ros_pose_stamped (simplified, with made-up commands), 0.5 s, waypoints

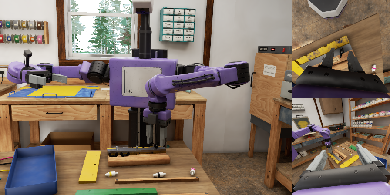R 481 -267 274, 32 95 -7, 95 -31 5, 94. L 455 125 56, 0 0 -100, 30 95 0, 43. Camera 1383 243 413, -97 -17 -20, -17 98 2
right_pose: {position: {x: 0.4814, y: -0.2671, z: 0.2738}, orientation: {x: -0.583, y: -0.442, z: -0.563, w: 0.385}}
right_gripper: {position: 0.0940}
left_pose: {position: {x: 0.4549, y: 0.1245, z: 0.0562}, orientation: {x: 0.151, y: 0.989, z: -0.002, w: 0.001}}
left_gripper: {position: 0.0432}

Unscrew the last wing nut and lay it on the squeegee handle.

right_pose: {position: {x: 0.4815, y: -0.2669, z: 0.2737}, orientation: {x: -0.583, y: -0.442, z: -0.563, w: 0.385}}
left_pose: {position: {x: 0.4551, y: 0.1247, z: 0.0539}, orientation: {x: -0.204, y: 0.979, z: -0.001, w: 0.002}}
left_gripper: {position: 0.0001}
